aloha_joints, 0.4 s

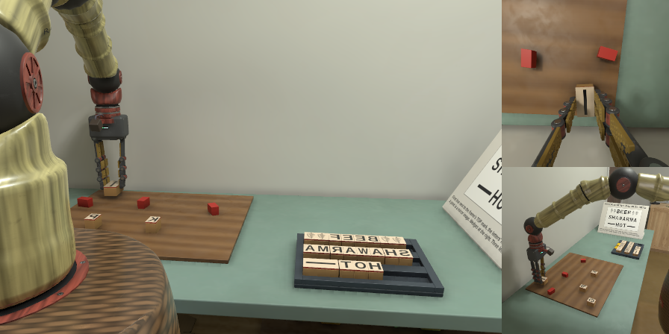R joints -1 55 18 50 0 58 11, 819 9 52, 0 0 -100, 18 98 0, 33. Torso joints 231. Base. Camera -392 -195 386, 96 -14 -25, -14 -99 0
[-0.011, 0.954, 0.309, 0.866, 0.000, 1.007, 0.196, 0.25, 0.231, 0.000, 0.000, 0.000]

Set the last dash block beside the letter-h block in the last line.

[0.022, 0.837, 0.338, 0.961, 0.005, 1.004, 0.094, 0.18, 0.231, 0.000, 0.000, 0.000]
